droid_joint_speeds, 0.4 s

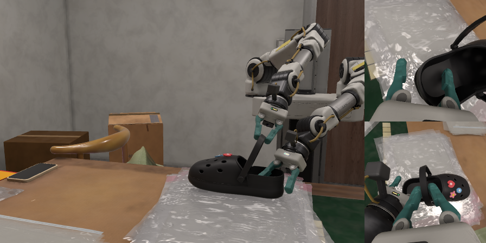R joints -54 61 -58 93 -109 -14 -41, 636 -128 170, 69 -24 -68, 0 -95 32, 12. L joints 5 90 58 53 -89 16 -154, 684 -92 63, 62 -46 -64, -58 -82 3, 72. Torso joints 625. Camera 1569 -73 376, -94 -28 -18, -29 96 0

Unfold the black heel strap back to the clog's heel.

[-0.03, -0.04, -0.06, 0.03, -0.03, -0.04, 0.01, 1.00, 0.54, -0.59, -0.04, 1.14, -0.98, 0.08, 1.28, 0.00, 0.002]
